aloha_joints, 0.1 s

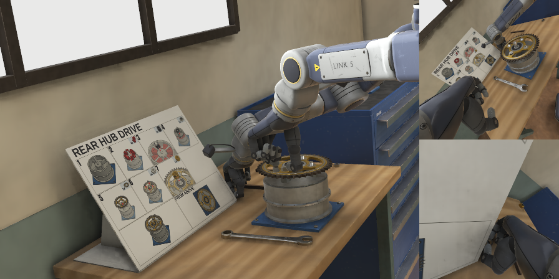R joints 17 56 -79 55 18 -83 99, 616 -189 -3, 0 0 -100, 58 -82 0, 5, tips 18 32 105, 18 60 107, 6 43 71, -10 40 63, -21 39 57. L joints 83 94 -95 123 91 -47 -1, 393 220 202, 0 0 -100, -76 65 0, 15, tips 18 -26 106, 17 -68 108, 6 -43 74, -10 -40 66, -21 -39 60. Torso joints 621. Base. Camera 171 1263 544, 32 -92 -24, -95 -29 -12
[1.450, 1.634, -1.654, 2.143, 1.589, -0.819, -0.019, 0.15, 0.018, -0.026, 0.106, 0.017, -0.068, 0.108, 0.006, -0.043, 0.074, -0.010, -0.040, 0.066, -0.021, -0.039, 0.060, 0.295, 0.979, -1.370, 0.957, 0.321, -1.446, 1.720, 0.05, 0.018, 0.032, 0.105, 0.018, 0.060, 0.107, 0.006, 0.043, 0.071, -0.010, 0.040, 0.063, -0.021, 0.039, 0.057, 0.621, 0.000, 0.000, 0.000]

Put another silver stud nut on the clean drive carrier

[1.450, 1.634, -1.654, 2.143, 1.589, -0.819, -0.019, 0.16, 0.018, -0.026, 0.106, 0.017, -0.068, 0.107, 0.006, -0.043, 0.074, -0.010, -0.040, 0.066, -0.021, -0.039, 0.060, 0.297, 0.982, -1.368, 0.963, 0.322, -1.452, 1.717, 0.00, 0.018, 0.036, 0.104, 0.019, 0.055, 0.106, 0.006, 0.043, 0.069, -0.010, 0.040, 0.060, -0.020, 0.039, 0.055, 0.621, 0.000, 0.000, 0.000]
